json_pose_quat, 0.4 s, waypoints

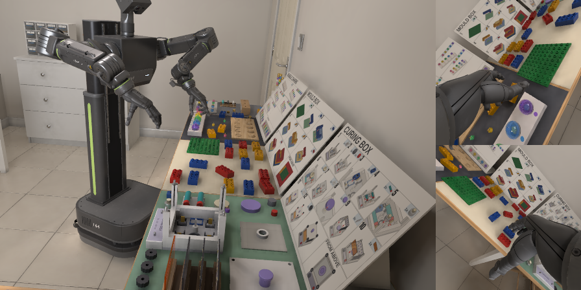R 519 -485 167, 0 0 -100, 87 49 0, 81, tips 13 -10 103, 18 89 104, 3 90 105, -11 90 102, -24 88 86. L 478 -52 97, 0 -1 -100, -100 -3 0, 27, tips 55 -41 94, 17 -102 97, 3 -61 102, -10 -42 87, -18 -34 66. Base. Camera 1171 -1316 515, -39 85 -36, 90 44 8
{"right": {"position": [0.519, -0.485, 0.167], "rotation": [0.000, 0.503, 0.865, 0.001], "gripper": 0.081, "thumb": [0.013, -0.010, 0.103], "index": [0.018, 0.089, 0.104], "middle": [0.003, 0.090, 0.105], "ring": [-0.011, 0.090, 0.102], "little": [-0.024, 0.088, 0.086]}, "left": {"position": [0.478, -0.052, 0.097], "rotation": [0.002, 0.716, -0.698, 0.003], "gripper": 0.027, "thumb": [0.055, -0.041, 0.094], "index": [0.017, -0.102, 0.097], "middle": [0.003, -0.061, 0.102], "ring": [-0.010, -0.042, 0.087], "little": [-0.018, -0.034, 0.066]}, "base": [0.000, 0.000, 0.000]}

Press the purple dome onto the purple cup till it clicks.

{"left": {"gripper": 0.023, "thumb": [0.049, -0.086, 0.062], "index": [0.021, -0.117, 0.085], "middle": [0.003, -0.127, 0.088], "ring": [-0.015, -0.116, 0.087], "little": [-0.034, -0.098, 0.076]}}
